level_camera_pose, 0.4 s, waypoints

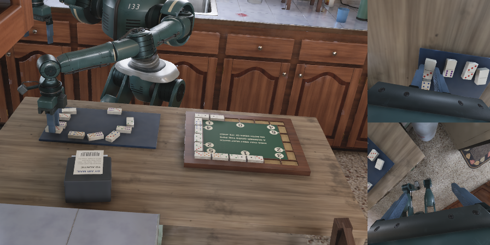R -505 585 1592, 0 100 0, -88 0 48, 110. L -369 755 1237, 0 100 0, 11 0 99, 24. Base. Camera 1647, 3 50 87, 100 -7 0
R374646648500600500412500548110 L408689559500600500511500599024 B500500500

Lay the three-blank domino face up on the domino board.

L426682564500600500511500599015
